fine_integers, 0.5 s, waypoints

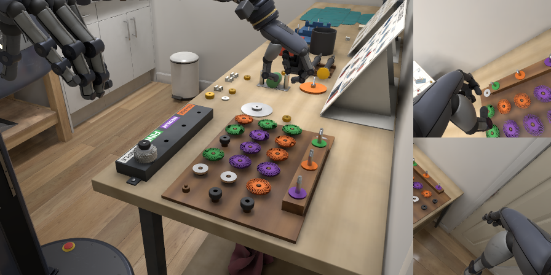R 440 -278 332, 0 0 -100, 100 0 0, 96, tips 15 -12 123, 21 106 124, 4 106 125, -13 107 122, -28 104 102. L 668 167 170, -1 0 -100, -100 0 1, 14, tips 17 -25 106, 18 -65 106, 6 -43 74, -10 -40 65, -21 -39 59. Base. Camera 703 -587 472, -24 83 -51, 96 27 -1
43999,-27761,33155,22211,22209,14,9600,1494,-1205,12306,2111,10565,12424,394,10633,12532,-1255,10668,12163,-2815,10436,10223,66806,16696,17009,22152,-22161,-137,1409,1686,-2529,10565,1805,-6545,10602,618,-4330,7378,-997,-4003,6538,-2147,-3892,5915,0,0,0

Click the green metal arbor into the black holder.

43966,-27760,33131,22215,22210,9,9600,1492,-1200,12307,2112,10562,12425,393,10631,12533,-1256,10666,12164,-2815,10434,10224,75859,16497,9556,22221,-22200,8,721,1692,-2719,10698,1682,-6674,10792,621,-4449,7437,-1087,-4020,6603,-2099,-3914,6051,-7,0,1
